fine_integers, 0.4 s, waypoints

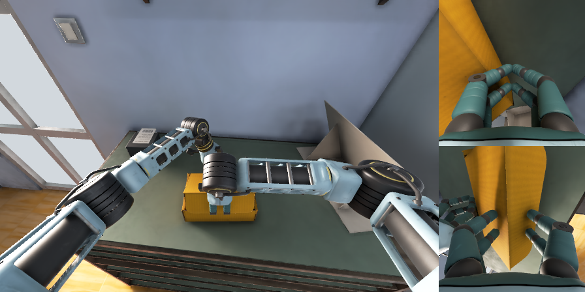R 435 -1 947, 37 0 -93, -93 -1 -37, 46, tips 19 -30 131, 19 32 131, -19 32 131, -19 -30 131. L 593 -1 887, 4 -36 -93, 96 -24 13, 0, tips 18 7 130, 19 -6 130, -19 -7 130, -19 6 130. Base. Head 0 42. Camera 137 0 1422, 74 0 -67, 0 -100 0
43516,-109,94717,-20222,20093,-3922,4592,1867,-3027,13117,1857,3185,13130,-1857,3202,13122,-1857,-3035,13120,59299,-93,88700,22360,17146,-2729,0,1821,653,13020,1857,-600,12995,-1857,-697,12995,-1857,614,13033,0,0,0,18,7335

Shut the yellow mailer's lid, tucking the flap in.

44994,-118,94320,-20219,20100,-3912,4208,1867,-3015,13120,1857,2865,13132,-1857,2956,13113,-1857,-3020,13130,59295,-108,88618,22353,17163,-2741,35,1820,423,12927,1857,-383,12891,-1857,-379,12850,-1857,300,12891,5,0,2,43,7336
